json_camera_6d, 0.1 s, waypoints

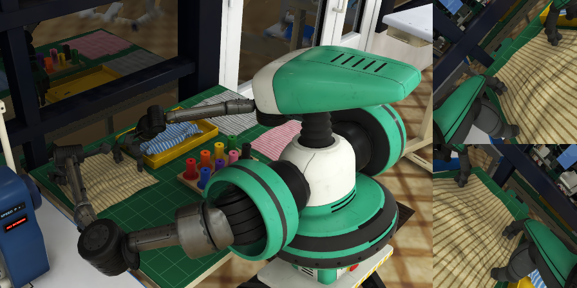R -273 61 1556, -4 82 57, -83 -34 44, 69, tips 15 5 124, 24 89 126, 6 89 125, -10 40 66, -22 39 60. L -420 131 1444, -3 82 57, 52 50 -69, 72, tips 15 -3 125, 24 -91 126, 6 -90 126, -10 -40 66, -21 -39 60. Base. Camera 1764, 4 -82 -57
{"right": {"position": [-0.273, 0.061, 1.556], "rotation": [-0.550, 0.457, -0.699, -0.834, -0.338, 0.436], "gripper": 0.069, "thumb": [0.015, 0.005, 0.124], "index": [0.024, 0.089, 0.126], "middle": [0.006, 0.089, 0.125], "ring": [-0.010, 0.040, 0.066], "little": [-0.022, 0.039, 0.060]}, "left": {"position": [-0.420, 0.131, 1.444], "rotation": [0.853, -0.277, 0.443, 0.522, 0.501, -0.690], "gripper": 0.072, "thumb": [0.015, -0.003, 0.125], "index": [0.024, -0.091, 0.126], "middle": [0.006, -0.090, 0.126], "ring": [-0.010, -0.040, 0.066], "little": [-0.021, -0.039, 0.060]}, "base": [0.000, 0.000, 0.000]}

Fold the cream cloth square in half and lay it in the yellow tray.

{"right": {"position": [-0.272, 0.062, 1.558], "rotation": [-0.551, 0.457, -0.699, -0.834, -0.336, 0.438], "gripper": 0.073, "thumb": [0.015, 0.003, 0.124], "index": [0.024, 0.091, 0.125], "middle": [0.006, 0.091, 0.125], "ring": [-0.011, 0.040, 0.066], "little": [-0.021, 0.039, 0.059]}, "left": {"position": [-0.420, 0.132, 1.444], "rotation": [0.853, -0.268, 0.448, 0.521, 0.504, -0.689], "gripper": 0.072, "thumb": [0.015, -0.003, 0.125], "index": [0.024, -0.091, 0.126], "middle": [0.006, -0.091, 0.126], "ring": [-0.010, -0.040, 0.066], "little": [-0.021, -0.039, 0.060]}, "base": [0.000, 0.000, 0.001]}
